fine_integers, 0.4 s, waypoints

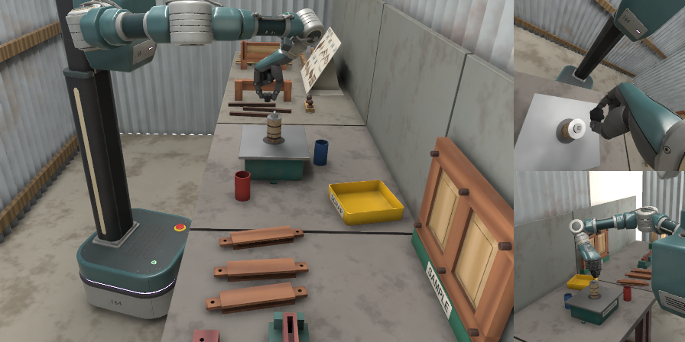R 518 -20 221, 1 -1 -100, -99 15 -1, 12, tips 15 28 124, 15 66 126, 6 45 63, -10 43 56, -22 42 51. Base. Camera 826 -1179 634, -24 84 -48, 96 29 1
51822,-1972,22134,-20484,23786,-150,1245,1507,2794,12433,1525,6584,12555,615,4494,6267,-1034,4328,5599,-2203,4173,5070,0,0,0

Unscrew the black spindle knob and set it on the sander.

49946,-862,20215,-16336,26776,-6,0,1585,3758,12219,1611,5637,12341,610,4453,6317,-1048,4353,5589,-2151,4143,5093,-3,1,0
